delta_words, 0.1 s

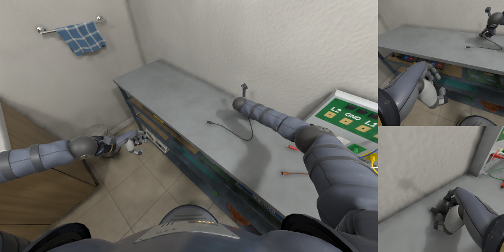R 374 578 579, 9 82 57, 99 0 -16, 13, tips 17 27 106, 17 67 108, 6 43 74, -10 40 66, -21 39 60. L -194 506 280, 57 82 -8, -14 0 -99, 13, tips 17 -27 107, 17 -67 107, 7 -44 74, -10 -40 66, -22 -39 60. Base. Head -2 52. Camera 596, 0 79 62, 100 0 0

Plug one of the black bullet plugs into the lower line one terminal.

R right 2 down 12 away 10 tipaway 0 close 1t500500500m500501500r500500500l500500500 L right 0 open 1t500500500i501500500m500500500r500500500l500500499 B500500500
